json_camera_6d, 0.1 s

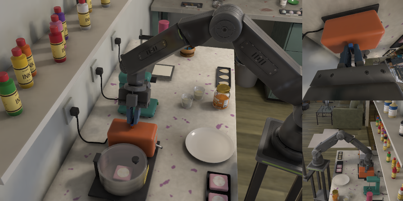R -59 61 1005, -8 96 29, 98 13 -15, 12. Camera 805, 0 -78 -62
{"arm": {"position": [-0.059, 0.061, 1.005], "rotation": [0.179, -0.268, 0.947, 0.981, 0.126, -0.150], "gripper": 0.012}}

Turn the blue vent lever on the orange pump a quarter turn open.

{"arm": {"position": [-0.059, 0.054, 0.999], "rotation": [0.177, -0.269, 0.947, 0.981, 0.124, -0.148], "gripper": 0.045}}
